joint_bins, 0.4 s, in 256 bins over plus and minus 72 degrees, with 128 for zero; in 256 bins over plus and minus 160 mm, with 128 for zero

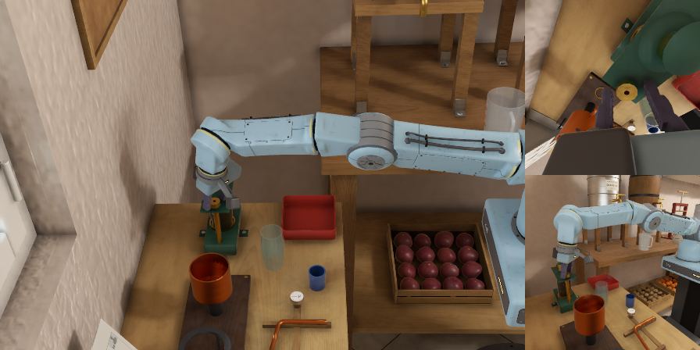R joints -4 75 -24 25 -3 84 8, 822 -25 170, 18 -6 -98, -62 -78 -7, 40. Torso joints 583. Camera 544 1181 1224, 10 -78 -62, -100 -7 -6

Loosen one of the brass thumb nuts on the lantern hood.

131 131 121 123 138 130 203 143 128
